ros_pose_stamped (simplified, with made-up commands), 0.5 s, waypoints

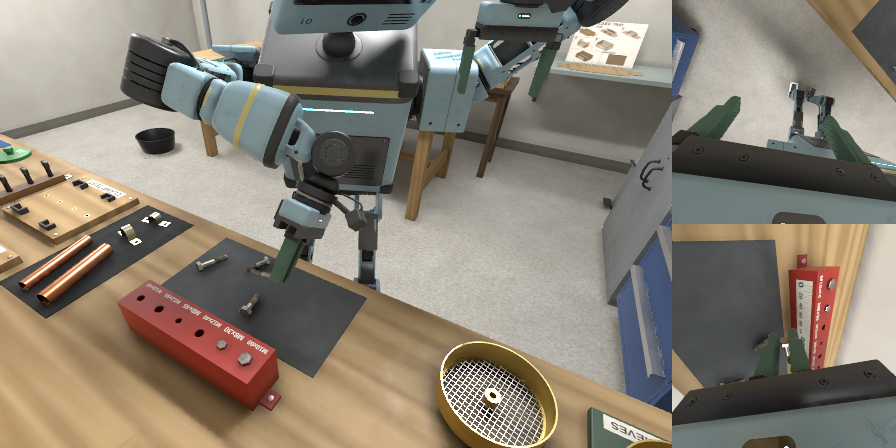R 555 -54 103, 50 -35 -79, 78 -20 59, 14. L 323 287 352, 0 0 -100, 0 -100 0, 110. Base. Camera 968 60 504, -81 -5 -58, -8 100 2
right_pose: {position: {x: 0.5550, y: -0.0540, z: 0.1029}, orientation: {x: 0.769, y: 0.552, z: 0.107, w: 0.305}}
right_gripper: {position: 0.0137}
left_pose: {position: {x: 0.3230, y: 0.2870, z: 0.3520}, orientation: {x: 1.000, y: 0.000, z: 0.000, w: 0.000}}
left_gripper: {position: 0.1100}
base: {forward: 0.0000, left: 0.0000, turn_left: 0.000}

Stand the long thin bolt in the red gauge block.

right_pose: {position: {x: 0.5799, y: -0.1121, z: 0.1229}, orientation: {x: 0.867, y: 0.214, z: 0.295, w: 0.339}}
right_gripper: {position: 0.0004}
base: {forward: 0.0000, left: 0.0001, turn_left: 0.000}
